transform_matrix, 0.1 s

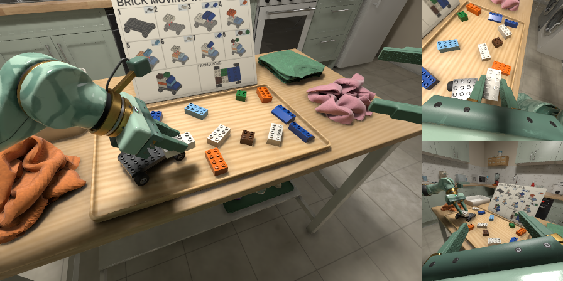R 405 -395 220, 76 64 -7, 63 -72 30, 110. L 515 -65 94, 9 -68 -73, -99 -13 0, 30. Base. Head -21 45. Camera 225 -29 379, 66 -25 -71, -35 -94 0
right matrix: -0.139 0.633 0.761 0.405 0.270 -0.715 0.645 -0.395 0.953 0.296 -0.071 0.220; gripper: 0.110
left matrix: 0.095 -0.991 0.094 0.515 -0.725 -0.133 -0.676 -0.065 0.683 -0.004 -0.731 0.094; gripper: 0.030
base: 0.000 0.000 0.000
head: -0.362 0.788

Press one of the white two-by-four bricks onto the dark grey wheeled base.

right matrix: -0.139 0.633 0.762 0.406 0.271 -0.716 0.644 -0.395 0.953 0.296 -0.072 0.219
left matrix: 0.231 -0.950 0.209 0.526 -0.697 -0.312 -0.646 -0.017 0.679 0.004 -0.734 0.092; gripper: 0.016
head: -0.363 0.790
